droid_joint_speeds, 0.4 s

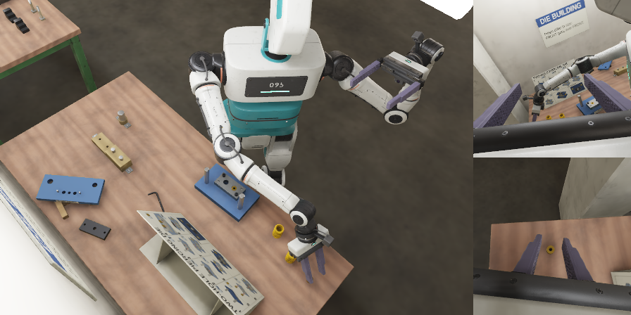R joints 79 -8 -84 39 -116 54 25, 696 92 80, 50 25 -83, 45 -89 0, 42. L joints 29 53 51 130 -53 91 -8, 282 251 491, 51 -85 -15, -85 -47 -22, 128. Torso joints 403. Base. Camera 983 -286 1283, -53 12 -84, 10 99 7

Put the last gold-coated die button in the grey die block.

[-0.16, -0.09, -0.04, -0.23, -0.03, -0.20, -0.09, 0.67, 0.00, 0.00, 0.00, 0.00, 0.00, 0.00, 0.00, 0.00, 0.000, 0.000, 0.000, 0.000]
